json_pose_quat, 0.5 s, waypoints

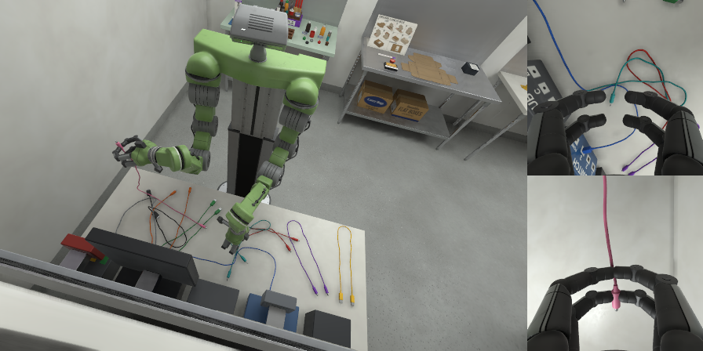R 425 -386 398, -9 -95 -31, 100 -9 0, 0, tips 18 -6 131, 18 4 130, -18 11 129, -18 -10 129. L 543 94 135, -1 -1 -100, -95 31 1, 23, tips 18 19 131, 18 -20 130, -18 -20 131, -18 19 130. Base. Camera 893 155 1124, -59 -2 -81, -23 96 14
{"right": {"position": [0.425, -0.386, 0.398], "rotation": [0.395, 0.599, 0.545, -0.433], "gripper": 0.000, "thumb": [0.018, -0.006, 0.131], "index": [0.018, 0.004, 0.130], "middle": [-0.018, 0.011, 0.129], "ring": [-0.018, -0.010, 0.129]}, "left": {"position": [0.543, 0.094, 0.135], "rotation": [0.008, 0.586, -0.810, 0.002], "gripper": 0.023, "thumb": [0.018, 0.019, 0.131], "index": [0.018, -0.020, 0.130], "middle": [-0.018, -0.020, 0.131], "ring": [-0.018, 0.019, 0.130]}, "base": [0.000, 0.000, 0.000]}

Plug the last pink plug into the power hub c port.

{"right": {"position": [0.418, -0.408, 0.360], "rotation": [0.395, 0.594, 0.564, -0.416], "thumb": [0.019, 0.016, 0.110], "index": [0.018, -0.028, 0.098], "middle": [-0.018, -0.021, 0.102], "ring": [-0.018, 0.022, 0.101]}, "left": {"position": [0.543, -0.001, 0.141], "rotation": [0.032, 0.625, -0.780, 0.026], "middle": [-0.018, -0.020, 0.130]}}
